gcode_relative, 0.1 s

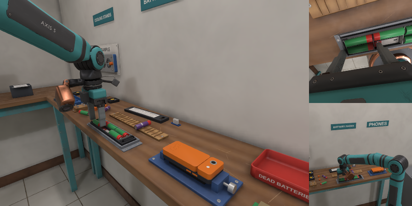R 459 386 33, 0 0 -100, 19 -98 0, 80. Camera 343 -256 271, 48 83 -28, 86 -51 -4

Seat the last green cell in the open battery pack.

G91 G1 X-0.2 Y1.3 Z8.9 A0.0 B0.0 C0.3 S79.8
